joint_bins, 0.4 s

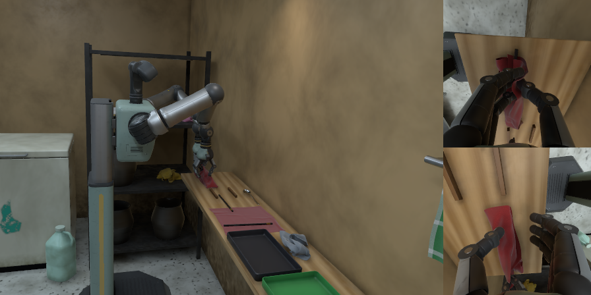R joints 122 6 -121 114 -54 19 16, 418 0 78, 0 0 -100, -100 2 0, 44, tips 0 -32 145, 23 30 147, 0 30 147, -23 30 147. L joints 115 41 -119 127 -68 0 -9, 453 190 65, 13 0 -99, 99 -2 13, 0, tips 0 7 146, 23 3 144, 0 -10 149, -23 2 145. Torso joints 708. Base. Camera -91 -1903 691, 29 93 -23, 96 -29 6

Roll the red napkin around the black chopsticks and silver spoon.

127 127 128 129 128 126 130 90 128 128 128 128 128 128 128 128 128 128 128 128 124 113 125 85 129 156 102 0 128 128 128 128 128 128 128 128 128 128 128 128 128 128 128 128
